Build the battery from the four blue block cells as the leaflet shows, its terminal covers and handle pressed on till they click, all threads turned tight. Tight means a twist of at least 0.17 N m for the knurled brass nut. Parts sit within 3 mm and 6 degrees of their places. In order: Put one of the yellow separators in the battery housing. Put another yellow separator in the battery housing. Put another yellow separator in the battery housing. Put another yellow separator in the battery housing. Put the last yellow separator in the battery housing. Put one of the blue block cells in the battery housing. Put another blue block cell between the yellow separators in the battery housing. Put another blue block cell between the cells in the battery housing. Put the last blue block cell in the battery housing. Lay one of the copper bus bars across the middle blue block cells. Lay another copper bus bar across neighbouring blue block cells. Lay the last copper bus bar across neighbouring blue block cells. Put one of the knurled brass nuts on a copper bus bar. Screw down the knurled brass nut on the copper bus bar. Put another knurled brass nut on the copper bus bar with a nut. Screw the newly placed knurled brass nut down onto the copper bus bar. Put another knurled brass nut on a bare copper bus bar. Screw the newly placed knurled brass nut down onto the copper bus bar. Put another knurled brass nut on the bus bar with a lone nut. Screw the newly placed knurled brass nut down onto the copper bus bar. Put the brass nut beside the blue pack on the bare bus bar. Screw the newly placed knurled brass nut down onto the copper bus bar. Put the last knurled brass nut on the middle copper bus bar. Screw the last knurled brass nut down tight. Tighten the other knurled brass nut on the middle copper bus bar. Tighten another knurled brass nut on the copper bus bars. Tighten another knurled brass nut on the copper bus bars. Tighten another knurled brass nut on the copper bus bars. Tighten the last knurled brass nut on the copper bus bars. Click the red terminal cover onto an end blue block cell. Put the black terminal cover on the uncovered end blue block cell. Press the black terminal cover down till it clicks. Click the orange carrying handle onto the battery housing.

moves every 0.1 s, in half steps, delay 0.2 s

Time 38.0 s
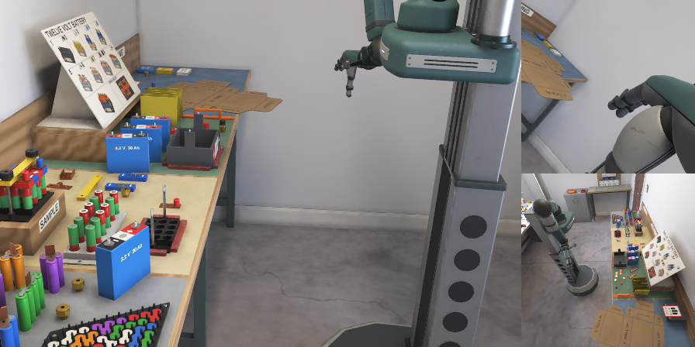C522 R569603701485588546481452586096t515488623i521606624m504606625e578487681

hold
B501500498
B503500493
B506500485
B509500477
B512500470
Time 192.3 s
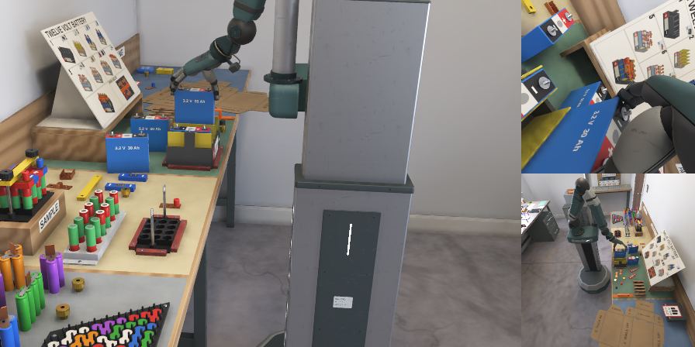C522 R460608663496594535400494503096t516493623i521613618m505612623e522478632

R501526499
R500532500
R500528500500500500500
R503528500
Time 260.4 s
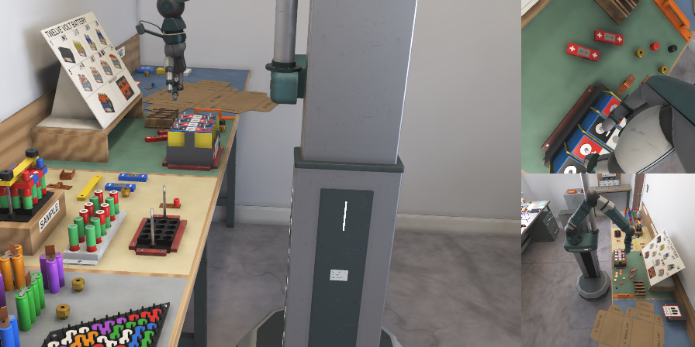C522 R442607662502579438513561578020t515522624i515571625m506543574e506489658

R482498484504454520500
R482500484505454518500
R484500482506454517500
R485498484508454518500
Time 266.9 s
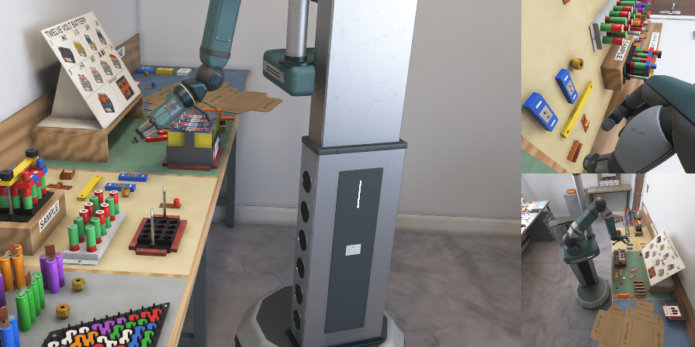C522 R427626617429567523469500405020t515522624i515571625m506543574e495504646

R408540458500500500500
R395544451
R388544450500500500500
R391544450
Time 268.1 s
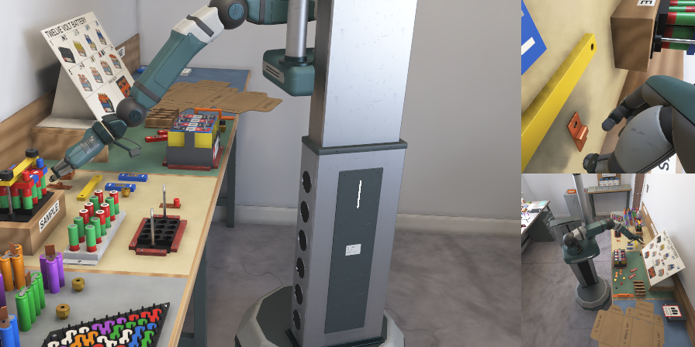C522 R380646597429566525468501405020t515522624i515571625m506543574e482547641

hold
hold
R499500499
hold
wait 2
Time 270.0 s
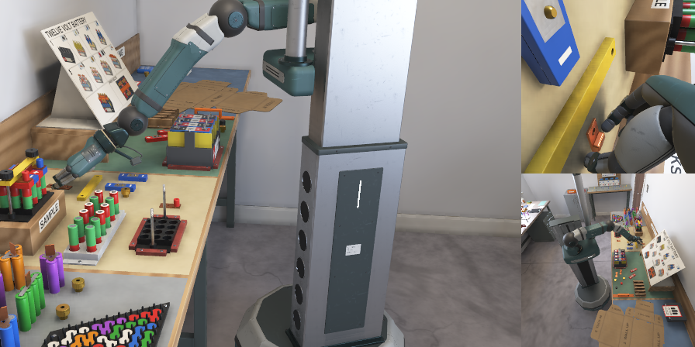C522 R381651597429566524468500405016t515525624i516569625m506543574e482552640

Rt500503500i500496500
Rt500503500i500496500
Rt500503500i500496500
Rt500503500i500498500
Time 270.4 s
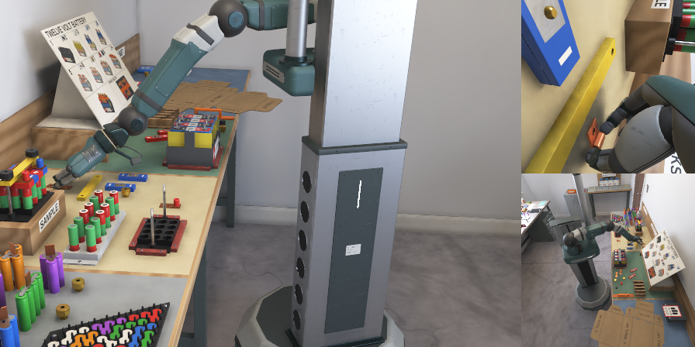C522 R381651597429566524468500405010t516529624i516565625m506543574e482552640

Rt500503499i500497499
Rt500508497i501491497m500500497
Rt501514496i502486495
Rt501514496i502486495m500500497
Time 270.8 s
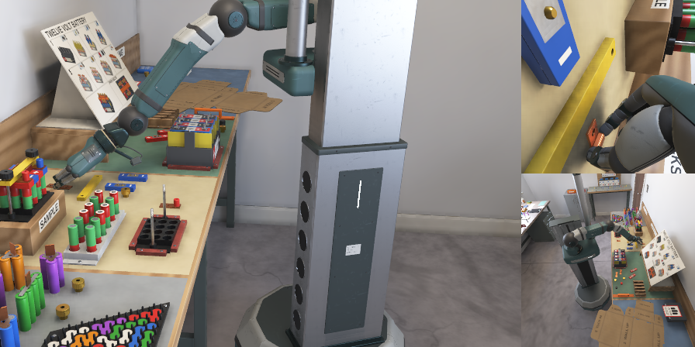C522 R381651597429566524468500405008t516530624i516563626m506543574e482552640

Rm500500497
Rm500500497
Rm500500497
Rm500500497
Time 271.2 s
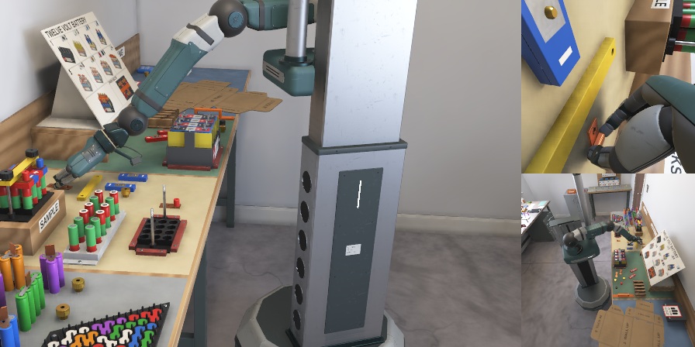C522 R381651597429566524468500405006t516532624i515562625m506544570e482552640

hold
R500496500497504492500m500500497
R497496500492512482500
R494496500488518472500m500500497
R494496500486522468500
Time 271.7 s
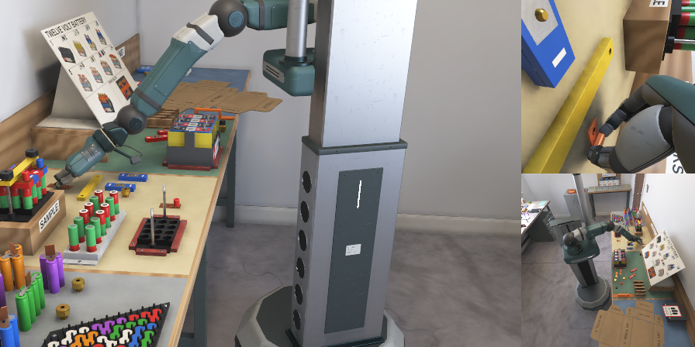C522 R381651597432569525466500406006t516532624i515562625m506544566e482552640

R494494500482528464500
R494494500477534463500m500501499
R492496500475542463500
R490498502470548464500
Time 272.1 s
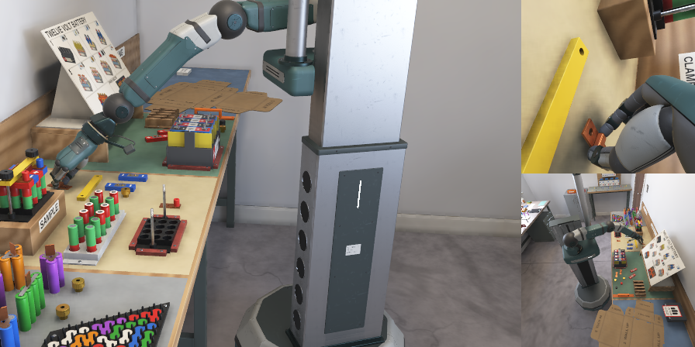C522 R380651597456586526450500414006t515532624i515562625m507544563e481553641

R492498503466554466500
R495498506464560469500
R496498507461562475500
R496500507461560480500
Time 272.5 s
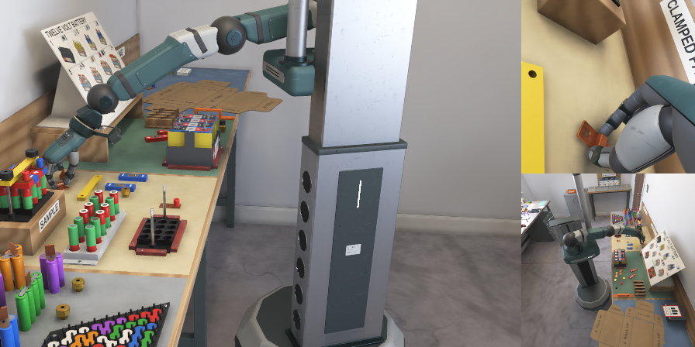C522 R380651597488598515422500437006t515532624i515562625m507545563e481564643

R497500506461556486500
R499500507463552490500
R499500507467544494500
R500500506473534497500
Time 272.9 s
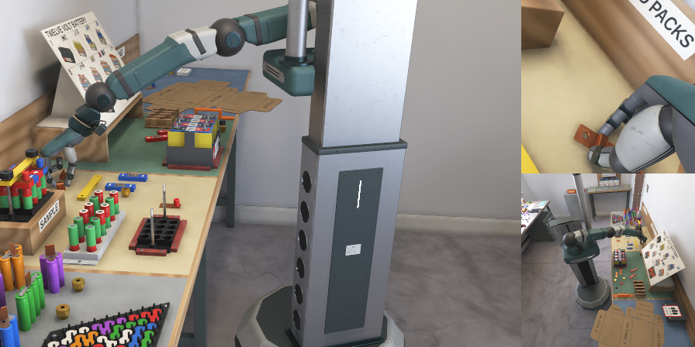C522 R380650597502599489403500475006t515532624i515561625m507545563e481565645

R502500504484518499500
R501500501494506500500
hold
hold
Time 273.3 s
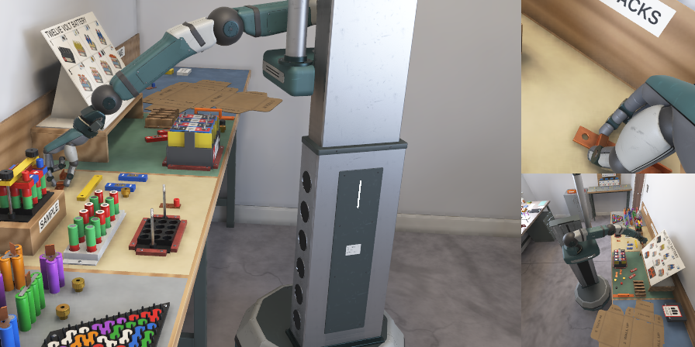C522 R380650598501596473400500496006t515532624i515561625m507545563e479558646

Rt501511497i501490497
Rt500504499i500497499
Rt500499500i500501500
Rt500497500i500503500
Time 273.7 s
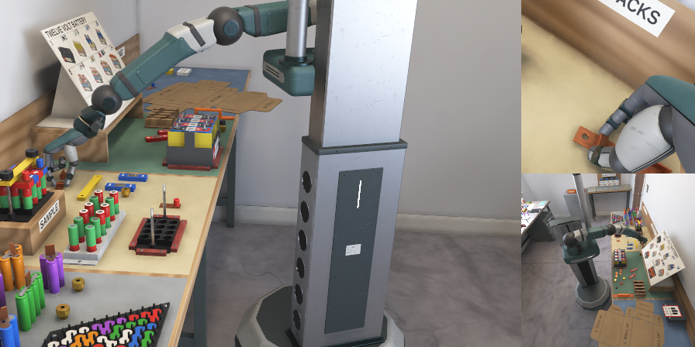C522 R380650597501596473400500496007t515532624i515562625m507545563e479558646

Rt500496500i500503500
hold
Ri500501500
hold
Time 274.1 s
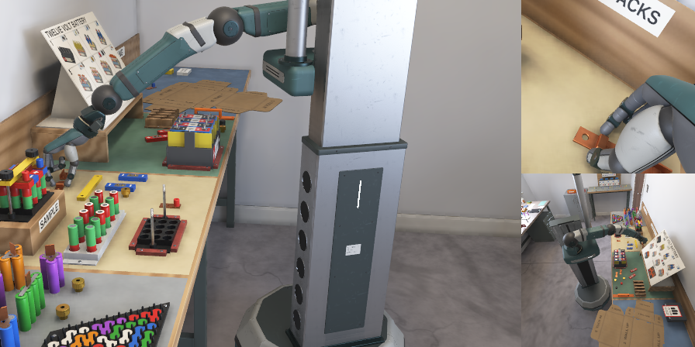C522 R380650597501596473400500496011t515529624i515565625m507545563e479558646

Rt500499500
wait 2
Rt500503501i500497501m500499512
hold
Rt500504500i500496500
Rt500506500i500494500
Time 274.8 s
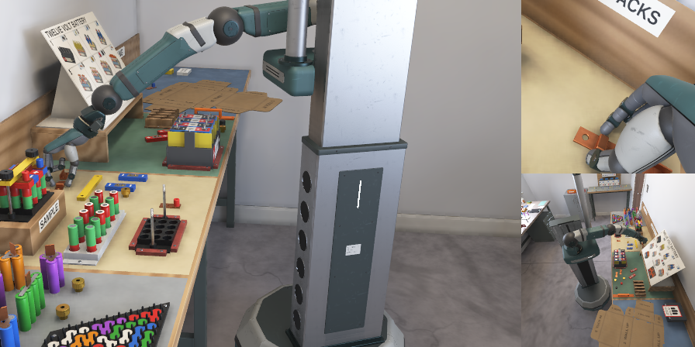C522 R380650597501596473400499496011t515528624i515565626m507543569e479558646

Ri500498500
Rt501506498i501494498m500500499
Rt501511496i502489496m500500497
Rt501516494i503484494
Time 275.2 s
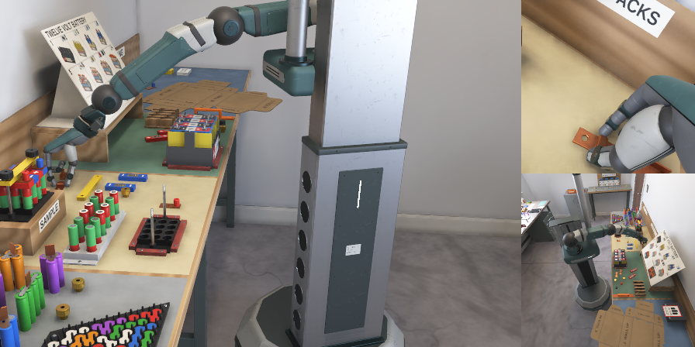C522 R380650597501596473400500496007t515531625i515562626m507544575e479558646

Rt501511497i502490497m500500497
Rt500506498i501494498m500500497
Rm500500497
Rm500500497
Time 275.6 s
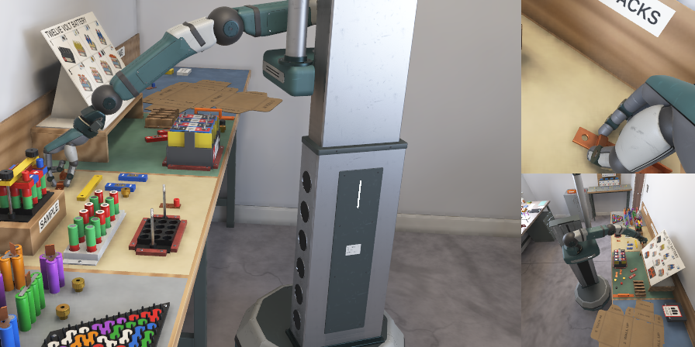C522 R380650597501596473400500496006t515531624i516561625m507544571e479558646

Rm500500497
R501488501
R503470500m500500497
R519456504
R547452508
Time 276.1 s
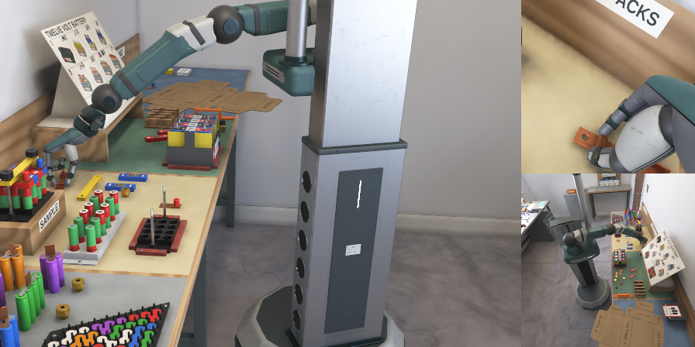C522 R380650597501596473400500496007t515531624i516562625m507544567e479557646

R577454514501498499500m500501498
R598462521501496499500t501508498i501492498
R611466524t501510498i501490497
R617468527500496500500t501512497i501489496
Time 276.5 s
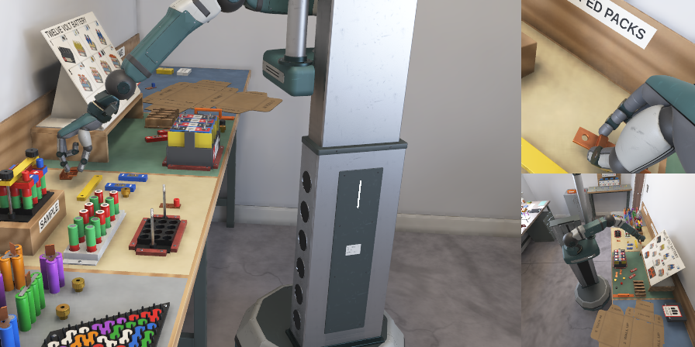C522 R391640600501596473400499495007t515531624i516562625m507545564e481537646

R618466528501496499500t502513497i502487496m500500499
R617468530501496499500t502514496i503486496
R617468530501496499500t502515495i503485495
R617468533501496499500i502485495
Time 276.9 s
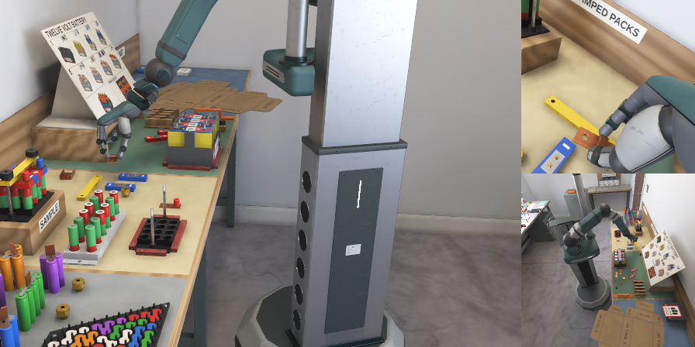C522 R415633606501596473400499492007t515531624i516561625m507545563e488514647

R616466534
R616466537500498497500
R613468537501496499500
R610468537
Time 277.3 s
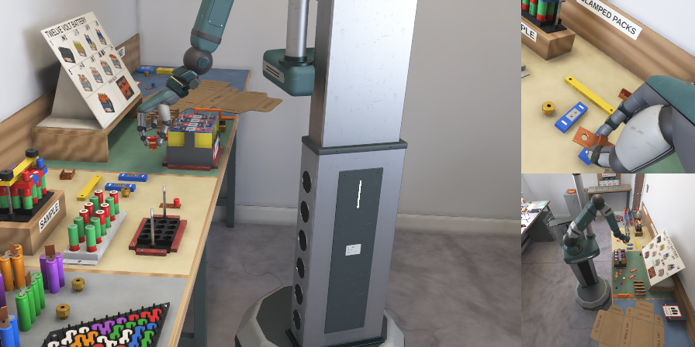C522 R439626613502596473401499490006t516532624i516561625m507545563e498498650

R602472535
R585476530500498497500
R563482523
R543488515
